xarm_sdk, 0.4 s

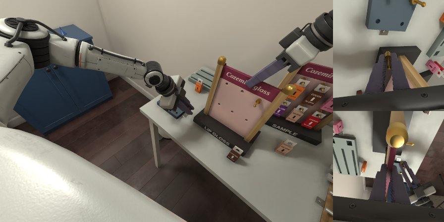R 592 -26 271, 13 40 -91, -95 30 0, 9. L 564 146 74, 38 -44 -82, 93 14 35, 13. Base. Head 28 49. Camera 138 37 558, 58 31 -75, 47 -88 0
right.set_servo_cartesian([591.6, -26.2, 270.6, 179.9, 25.0, -107.6])
right.set_gripper_position(59)
left.set_servo_cartesian([563.9, 146.2, 73.6, 156.5, 27.1, 87.2])
left.set_gripper_position(84)
base.move(0.0, 0.0, 0.0)
head.move(28.0, 48.9)

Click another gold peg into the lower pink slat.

right.set_gripper_position(2)
left.set_servo_cartesian([557.8, 90.4, 84.4, 136.2, 25.0, 72.5])
left.set_gripper_position(0)
